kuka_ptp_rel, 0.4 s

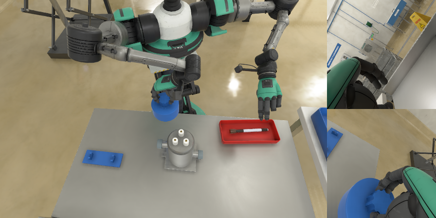R joints 132 28 -116 111 -53 108 18, 350 -133 280, 0 0 -100, -58 -81 0, 35, tips 15 22 124, 24 71 125, 6 73 125, -10 43 56, -22 41 51. L joints 89 86 -92 132 26 -29 43, 516 222 250, 58 0 -82, -68 56 -48, 32, tips 15 -23 125, 24 -70 125, 6 -70 125, -10 -40 66, -22 -39 59. Torso joints 246. Base. Camera 775 -201 870, -55 8 -83, 26 96 -8

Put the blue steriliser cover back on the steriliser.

R: PTP_REL {A1 12.51, A2 -3.08, A3 -3.51, A4 3.38, A5 -7.22, A6 -2.67, A7 -29.43}
R: GRIP(20.4)
L: PTP_REL {A1 0.03, A2 0.01, A3 0.01, A4 0.01, A5 0.05, A6 0.00, A7 -0.03}
L: GRIP(32.2)
